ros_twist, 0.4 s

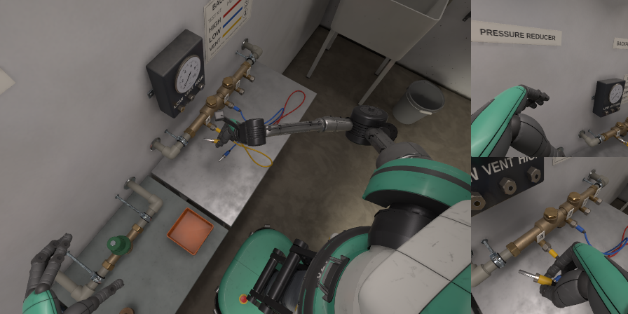R 497 -220 194, 30 43 -85, 44 -86 -28, 0, tips 15 35 125, 16 55 126, 7 45 62, -11 43 56, -22 42 51. L 458 224 488, 21 -73 -65, -91 9 -40, 96, tips 15 12 123, 21 -106 124, 4 -106 125, -13 -107 122, -28 -104 102. Base. Camera 273 119 990, 17 -37 -91, -83 -55 7

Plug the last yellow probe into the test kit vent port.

right_twist: {linear: {x: 0.032, y: -0.052, z: 0.128}, angular: {x: 0.30, y: 0.15, z: -0.61}}
right_gripper: {position: 0.000}
right_thumb: {thumb_x: 0.000, thumb_y: 0.000, thumb_z: 0.000}
right_index: {index_x: 0.000, index_y: 0.000, index_z: 0.000}
right_middle: {middle_x: 0.000, middle_y: 0.000, middle_z: 0.000}
right_ring: {ring_x: 0.000, ring_y: 0.000, ring_z: 0.000}
right_little: {little_x: 0.000, little_y: 0.000, little_z: 0.000}
left_twist: {linear: {x: 0.000, y: 0.000, z: 0.000}, angular: {x: 0.00, y: 0.00, z: 0.00}}
left_gripper: {position: 0.096}
left_thumb: {thumb_x: 0.000, thumb_y: 0.000, thumb_z: 0.000}
left_index: {index_x: 0.000, index_y: 0.000, index_z: 0.000}
left_middle: {middle_x: 0.000, middle_y: 0.000, middle_z: 0.000}
left_ring: {ring_x: 0.000, ring_y: 0.000, ring_z: 0.000}
left_little: {little_x: 0.000, little_y: 0.000, little_z: 0.000}
cmd_vel: {linear: {x: 0.000, y: 0.000}, angular: {z: 0.000}}
